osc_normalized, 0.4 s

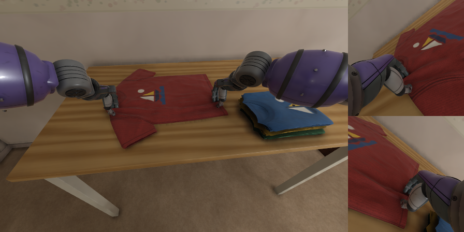R 624 -235 15, 0 0 -100, 100 1 0, 24, tips 16 32 122, 21 69 125, 4 73 124, -12 72 122. L 623 186 16, 0 0 -100, -100 0 0, 28, tips 16 -29 123, 21 -71 125, 4 -74 124, -12 -72 122. Base. Head -6 45. Camera 207 -9 376, 70 -7 -71, -11 -99 0

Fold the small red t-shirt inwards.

[0.000, 0.000, 0.000, 0.000, 0.000, 0.000, 0.23, -0.006, -0.066, 0.017, 0.000, 0.038, 0.007, 0.000, 0.020, 0.006, 0.000, 0.032, 0.000, 0.000, 0.000, 0.000, 0.000, 0.000, 0.000, 0.40, 0.002, 0.025, 0.008, 0.000, 0.000, 0.000, 0.000, 0.015, 0.008, 0.000, 0.024, 0.000, 0.000, 0.000, 0.000, 0.000, 0.000]
